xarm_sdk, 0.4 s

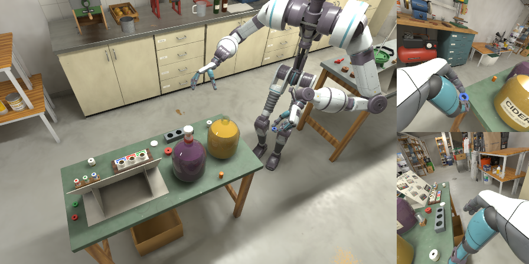R 481 -425 215, 53 37 -76, 58 -82 1, 119, tips 21 -14 152, 30 130 154, 6 130 155. L 499 97 167, 47 -54 -70, -75 -66 0, 10, tips 22 -37 153, 23 -79 154, 9 -54 84. Base. Camera 1562 282 1185, -56 -38 -74, -58 82 1
right.set_servo_cartesian([480.5, -424.5, 214.8, 179.4, -40.6, 35.8])
right.set_gripper_position(850)
right.move_thumb(21.3, -13.6, 151.9)
right.move_index(29.9, 129.6, 153.6)
right.move_middle(5.8, 130.3, 154.5)
left.set_servo_cartesian([498.7, 96.7, 166.5, 179.8, -45.4, -48.7])
left.set_gripper_position(70)
left.move_thumb(21.7, -36.7, 152.9)
left.move_index(23.5, -79.3, 154.2)
left.move_middle(8.9, -54.5, 83.7)
base.move(0.0, 0.0, 0.0)

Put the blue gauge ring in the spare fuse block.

right.set_servo_cartesian([480.8, -424.9, 214.5, 179.5, -40.6, 35.8])
right.move_thumb(21.2, -13.5, 151.9)
right.move_index(30.0, 129.5, 153.6)
right.move_middle(5.7, 130.2, 154.5)
left.set_servo_cartesian([499.0, 96.4, 166.4, 179.9, -45.4, -48.7])
left.set_gripper_position(0)
left.move_thumb(22.4, -40.8, 152.1)
left.move_index(24.1, -75.0, 153.1)
left.move_middle(8.8, -54.5, 83.0)
base.move(-4.8, -46.3, 3.4)
